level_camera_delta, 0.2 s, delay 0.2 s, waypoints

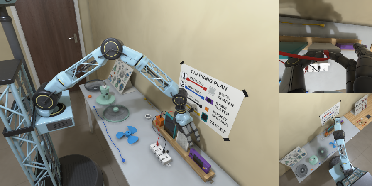R 306 778 796, 22 98 -4, 49 -15 -86, 6, tips 0 -17 157, 30 95 176, 0 13 162, -30 95 176. Base. Camera 940, 1 52 86, 100 -2 0

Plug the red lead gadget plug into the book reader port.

R500501499501500499517t500490502i500515492m500510499r500515492
